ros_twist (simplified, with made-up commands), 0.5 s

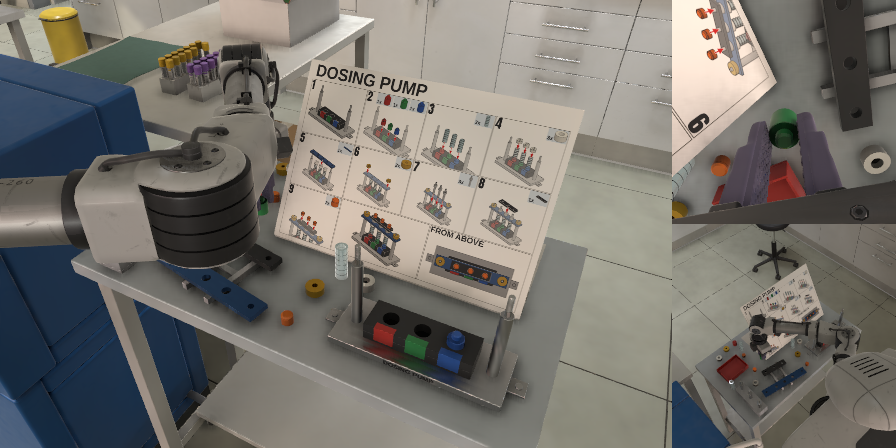R 735 -115 73, 0 -1 -100, -99 15 0, 21. Base. Camera 167 -597 579, 68 41 -61, 50 -86 -1

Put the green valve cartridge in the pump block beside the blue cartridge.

twist: {linear: {x: -0.122, y: -0.112, z: 0.043}, angular: {x: 0.01, y: 0.00, z: -0.68}}
gripper: {position: 0.013}
cmd_vel: {linear: {x: 0.000, y: 0.000}, angular: {z: 0.000}}
